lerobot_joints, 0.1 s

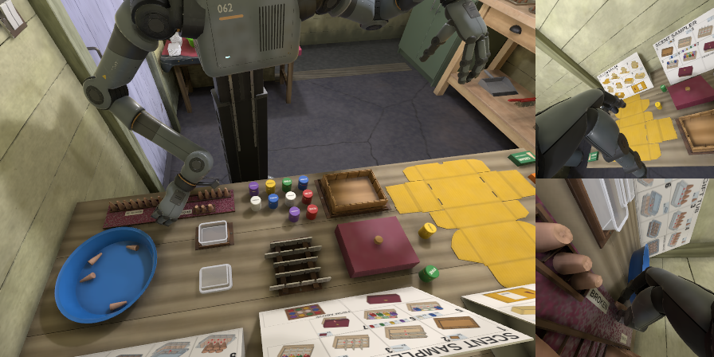R joints -17 48 -46 111 -29 -94 69, 295 -384 844, -30 -63 -71, 90 -44 1, 0, tips 16 34 123, 25 59 125, 6 43 73, -13 40 65. L joints -25 60 57 126 -107 92 -167, 371 420 1226, 1 0 -100, -98 -17 -1, 96, tips 17 13 122, 29 -106 123, 6 -107 125, -18 -107 121. Torso joints 789. Base. Camera 796 -207 1551, -59 21 -78, 35 94 -1
{"right_j1.pos": -17.5, "right_j2.pos": 48.5, "right_j3.pos": -46.5, "right_j4.pos": 111.2, "right_j5.pos": -28.8, "right_j6.pos": -94.4, "right_j7.pos": 68.8, "right_grip.pos": 0, "right_thumb_x.pos": 16.4, "right_thumb_y.pos": 34.1, "right_thumb_z.pos": 123.3, "right_index_x.pos": 24.5, "right_index_y.pos": 58.6, "right_index_z.pos": 124.6, "right_middle_x.pos": 5.6, "right_middle_y.pos": 43.4, "right_middle_z.pos": 72.8, "right_ring_x.pos": -13.2, "right_ring_y.pos": 40.4, "right_ring_z.pos": 64.9, "left_j1.pos": -25.4, "left_j2.pos": 59.6, "left_j3.pos": 56.5, "left_j4.pos": 126.4, "left_j5.pos": -106.7, "left_j6.pos": 91.6, "left_j7.pos": -167.0, "left_grip.pos": 100, "left_thumb_x.pos": 16.9, "left_thumb_y.pos": 12.6, "left_thumb_z.pos": 122.0, "left_index_x.pos": 29.1, "left_index_y.pos": -106.0, "left_index_z.pos": 123.5, "left_middle_x.pos": 5.6, "left_middle_y.pos": -106.9, "left_middle_z.pos": 124.6, "left_ring_x.pos": -18.0, "left_ring_y.pos": -107.0, "left_ring_z.pos": 121.0, "t1.pos": 789.2, "forward.pos": 0.0, "left.pos": 0.0, "turn_left.pos": 0.0}

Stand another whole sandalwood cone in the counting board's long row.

{"right_j1.pos": -19.4, "right_j2.pos": 49.4, "right_j3.pos": -44.4, "right_j4.pos": 115.0, "right_j5.pos": -27.6, "right_j6.pos": -94.5, "right_j7.pos": 69.1, "right_grip.pos": 0, "right_thumb_x.pos": 17.4, "right_thumb_y.pos": 40.2, "right_thumb_z.pos": 122.7, "right_index_x.pos": 24.5, "right_index_y.pos": 53.4, "right_index_z.pos": 124.3, "right_middle_x.pos": 5.6, "right_middle_y.pos": 43.4, "right_middle_z.pos": 70.6, "right_ring_x.pos": -13.1, "right_ring_y.pos": 40.4, "right_ring_z.pos": 62.6, "left_j1.pos": -25.4, "left_j2.pos": 59.5, "left_j3.pos": 56.6, "left_j4.pos": 126.5, "left_j5.pos": -106.6, "left_j6.pos": 91.7, "left_j7.pos": -167.0, "left_grip.pos": 100, "left_thumb_x.pos": 16.8, "left_thumb_y.pos": 12.6, "left_thumb_z.pos": 122.0, "left_index_x.pos": 29.1, "left_index_y.pos": -106.0, "left_index_z.pos": 123.5, "left_middle_x.pos": 5.6, "left_middle_y.pos": -106.9, "left_middle_z.pos": 124.6, "left_ring_x.pos": -18.0, "left_ring_y.pos": -107.0, "left_ring_z.pos": 121.0, "t1.pos": 789.2, "forward.pos": 0.0, "left.pos": -0.1, "turn_left.pos": 0.0}
